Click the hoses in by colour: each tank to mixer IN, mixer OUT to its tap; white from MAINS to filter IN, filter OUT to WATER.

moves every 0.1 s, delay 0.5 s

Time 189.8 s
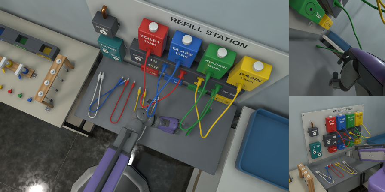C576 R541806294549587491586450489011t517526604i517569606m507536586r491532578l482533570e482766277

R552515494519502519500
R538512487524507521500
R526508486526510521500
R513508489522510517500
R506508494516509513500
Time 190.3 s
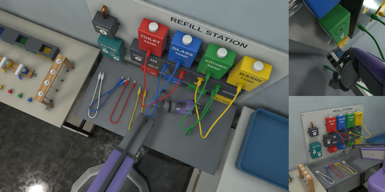C576 R567807310554584493584446506011t517526604i517569606m507536586r491532578l482533570e504770288

R502508498508506507500
R502507500503503503500
R502505500
hold
hold
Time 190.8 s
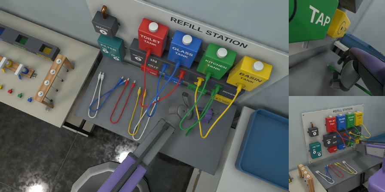C576 R577814306527594521595477479011t517526604i517569606m507536586r491532578l482533570e522765280

hold
hold
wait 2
R500499499
hold
hold
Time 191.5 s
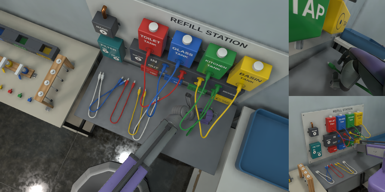C576 R578816306525594523595480476011t517526604i517569606m507536586r491532578l482533570e523766280

R504501500500499500500
R508505501500498500500
R511510503
R511513505500498500500
R508512505
R504508502
R501504501
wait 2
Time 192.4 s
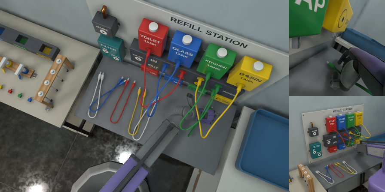C576 R581819307525594523595480477011t517526604i517569606m507536586r491532578l482533570e527769281

R500499499t501500500
Rt501499500
R500499499501500501500
R500500499502501503500
R501501498503502505500
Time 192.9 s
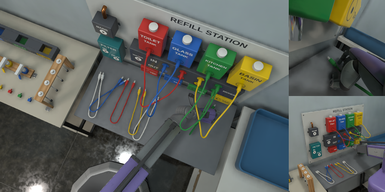C576 R583822309524594523596481478011t517526604i517569606m507536586r491532578l482533570e528772282

R502502498505503507500
R502501498505503508500
R501500498504503506500
R500500499502502504500
hold
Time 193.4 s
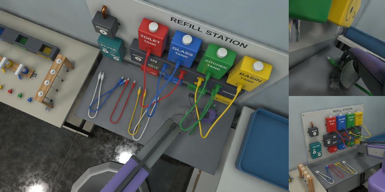C576 R583822308522594525596483477012t518526604i517569606m507536586r491532578l482533570e529771281

hold
hold
Rt500503500i501496499
R500499499t500505500i501495499
Ri501495499
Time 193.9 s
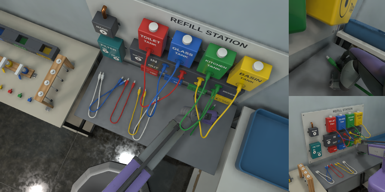C576 R583823308514594530596495472012t518526604i517569606m507536586r491532578l482533570e533769280

Rt500503500i501495499
Rt500502500i501495499
Rt500502500i500496499
Rt500502500i500496499
Rt500503500i500496499
Rt500504500i501496500
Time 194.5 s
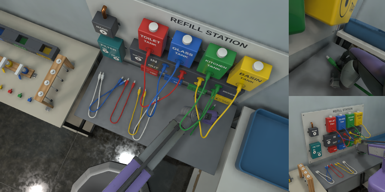C576 R583823308514595530596495472005t518530604i518565605m507536586r491532578l482533570e533769280

Rt500504500i501496500
Rt500504500i501496499
Rt500504499i500495498
Rt500505499
Rt501505497i501495496
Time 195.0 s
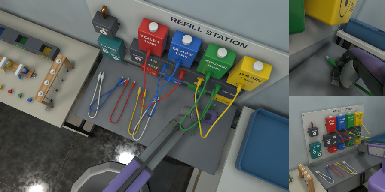C576 R583823308514595530596495472000t518534604i519558603m507536586r491532578l482533570e533769280

Rt502516490i503485489m500499497r500499496l501499498
Rt504524481i506478479m500498496l501499496
R498498498t505526479i506477477m500498496r500499496l502499496
R495498496501499500500t505526480m500498496r500499496l502499496
R490496491501498500500m500498496r500499496l501500496
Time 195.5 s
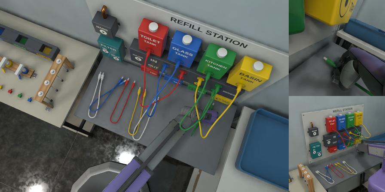C576 R583823308514595530596495472000t517537604i519556604m507536586r491532578l482533570e533769280

R484494486501497500500m500499496r500499496l501499496
R477493483501495500500t505526479i506477477m500499496r500499496l501499496
R471494483501490501500m500499496r500499496l501500496
R466496485501485502500m500499496r500499496l500500497
R463498489501479504500m500499496r500499496l500500498
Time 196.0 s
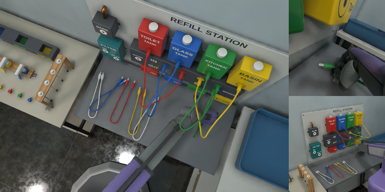C576 R582823307513594530596495473000t517539603i520554603m507533581r492531574l483531565e531769278

R463499493501476504500m500500496r500499496l500500498
R465498496502475503500r500500496
R468499500502476502500m500501498r500500496
R472500502502477501500m500501498r500500496
R474502504501477501500
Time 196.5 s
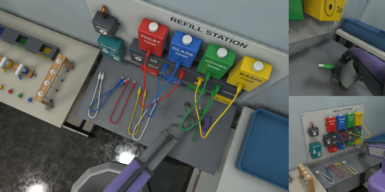C576 R568820300507594533599497490000t517539603i519555603m507532575r492530569l484531559e520765264

R475502505501477501500m500500498
R476503507501477501500m500500499
R476503507501477501500
R478503507501480501500
R482503507501483501500
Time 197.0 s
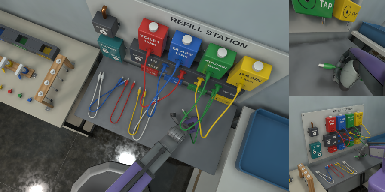C576 R551820299489593534595500530000t517539603i519555603m507532571r492529565l483531556e515765253

R487503506501487500500
R491502505501491500500
R494501502
R497500501500498501500
hold
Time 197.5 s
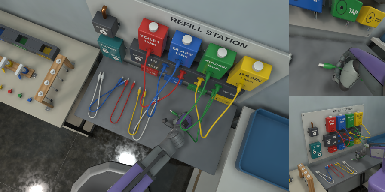C576 R539822302477593529578500562000t517539603i519555603m507533570r492529565l483531556e515766252

hold
hold
Rt505525480i506477478m500500501
Rt503516488i504486487m500500503r500500503l501500503
Rt501500498i500502498m500502508r500499506l500501509
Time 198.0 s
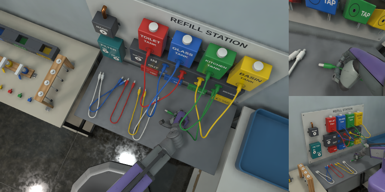C576 R536823304474593526571500571000t517539603i519555603m507533570r492529565l483531556e515767252

Rt501490502i499512502m499503514r499502508l499501513
Rt501487501i498514502m499503512r499502507l499502511
Rt501488502i498512503m500502508r499502506l499502508
Rt500495500i499504501m500501503r500501503l500501503
Rt499500500m500501502r500500502l500500502
Rt499502500i500498500l500500501
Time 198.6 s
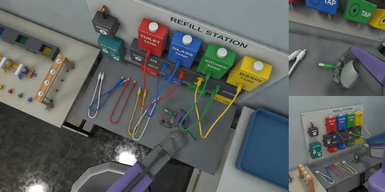C576 R536823304473593526571500571000t517539602i519556602m507533575r492529570l483531561e515767252

Rt500501500
Rm500500501
hold
hold
R498501502502499502500
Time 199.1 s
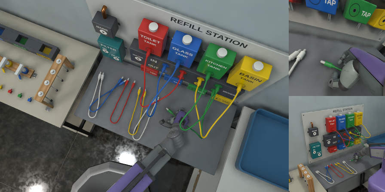C576 R536823304473593526571500571010t517527604i518568606m506536586r491531578l482532570e515767252

R495501504504497505500
R492501507506496507500
R490501509507495507500
R491502508
R494502505i500501500l501501501
hold
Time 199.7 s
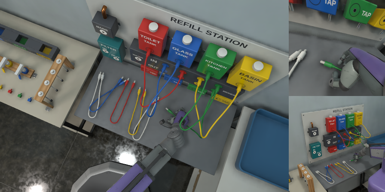C576 R535823305470591528569500572009t518528604i518567605m506536587r491531579l482532570e516768252

R498501501
Rr500500499
Ri499502501
hold
R499500500498499498500
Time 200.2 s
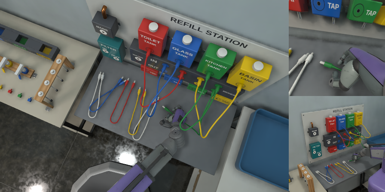C576 R531823308464587532566500575008t518528604i518566604m506536587r491531579l482533570e517770253

R499499500494498493500i499502502l500500501
R499497501489496487500
R498494502485495481500
R495494504486496482500
R490496508490497487500i500499499
R488501508498499498500
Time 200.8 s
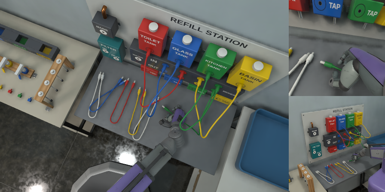C576 R531823308467590529565500576008t518528604i518567605m506536587r491531579l482533570e516769254

R491505506507500510500
R496505502512500516500
R500503501512500516500
R500501500509500511500
R500501500505500506500
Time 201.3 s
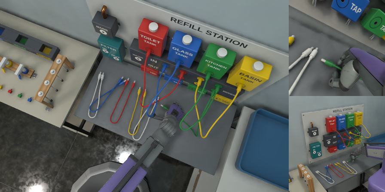C576 R528822310486599510560500580009t518528604i517568606m506536587r491531579l482532571e507763262

hold
Ri500501501
hold
hold
R502500498499500499500
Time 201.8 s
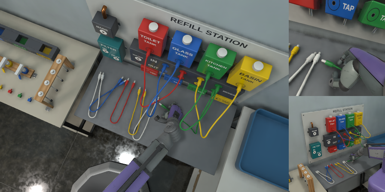C576 R527823311467591525561500580009t518528604i518567605m506536587r491531579l482532571e513768258

R504499496497500496500t499501499i499502501
R508498493494500493500
R511497491492499490500
R511495491489499486500t500500501
R509492492487500483500t500499501i500499500
R506490494485500480500
R504490495484500479500
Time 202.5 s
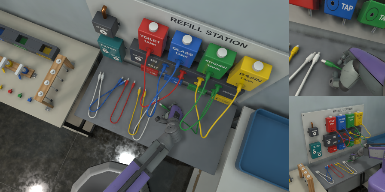C576 R528823310470592523561500579008t517528604i518567605m506536587r491531579l482532571e513767258

R504489497484500479500
R504489498486500481500
R503491498490500485500
R502494499493500490500
R501497499496500495500
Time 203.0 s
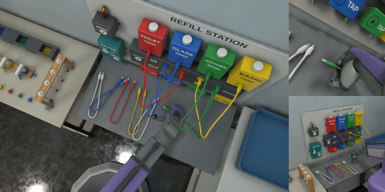C576 R533821305496600502560501580009t517528604i517568606m506536587r491531579l482532571e506760263

R501499499499500498500
hold
hold
R500500500
R499501503500499500500
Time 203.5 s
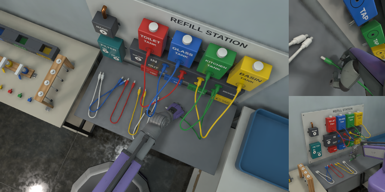C576 R536817304521596484560500580009t517528604i517567606m506536587r491531579l482532571e498758268

R497503506500498500500
R494506510500497500500
R492508512500497501500
R491509510502498503500
R492508506505499507500
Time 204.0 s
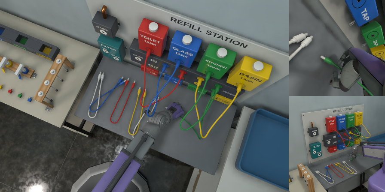C576 R536817304522596484560500580009t517528604i517567606m506536587r491531579l482532571e498758268

R496506502509500513500
R500503500511500517500
R502501499511500515500
R501500499509500511500
R501499499505500506500
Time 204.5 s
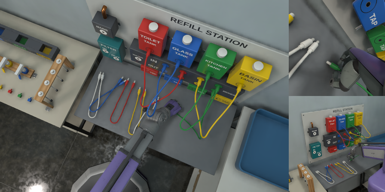C576 R532821309518597487557500582009t517528604i517567606m506536587r491531579l482532571e497761271

R500499500
hold
hold
hold
Rt501504500i501496499
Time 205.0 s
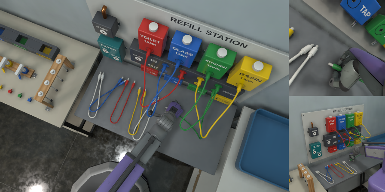C576 R531822310497600502557500582009t517528604i517567606m506536587r491531579l482532571e506762265

Rt501505500i501495499
Ri501495499
Rt500503500i501495499
Ri500495499
Ri500495499
Rt500502497i500495497m500500499l500500499
Rt501514491i503486490m500499496r500499496l501499497
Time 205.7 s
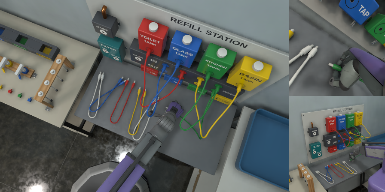C576 R531822310497600502557500582003t518532604i518564605m506536587r491531579l482532571e506762265

Rt503523484i505479482m500498496l502499496
Rt504527481i506476479m500498496r500499496l502499496
R500497499m500498496r500499496l502499496
R500493499t503527481i505478481m500498496r500499496l501499496
R501488499501502501500t503527480m500499496r500499496l501499496
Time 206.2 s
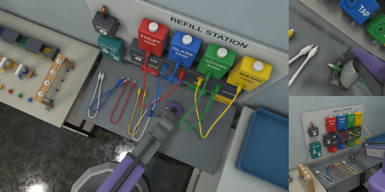C576 R531822310497600502557500582000t518533604i519559604m506536586r491531578l482532570e506762265

R502483500502506502500m500499496r500499496l501499496
R505481500504512504500t504526479i506477480m500499496r500499496l501500497
R508482500506519505500t505525479i505478482m500499496r500499496l501500497
R512484500508524506500t504521483i504481486m500499496r500499496l500500497
R514486501510527505500t503517487i503485490m500499496r500499496l500500497
